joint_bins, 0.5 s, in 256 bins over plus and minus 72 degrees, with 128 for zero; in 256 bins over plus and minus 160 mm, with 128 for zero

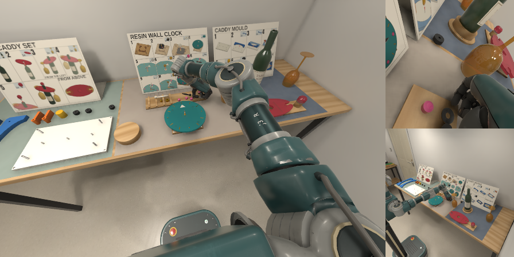R joints 92 10 -121 39 -95 96 -53, 687 -209 4, 0 -1 -100, -17 -98 1, 18, tips 17 24 107, 17 70 107, 6 44 74, -10 40 66, -21 39 59. Torso joints 581. Base. Head -14 53. Camera 127 -20 494, 58 -14 -80, -24 -97 0

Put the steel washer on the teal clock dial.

128 127 128 127 128 128 127 32 129 132 128 129 124 128 128 128 128 128 128 128 128 128 128 128 128 128 128 128 128
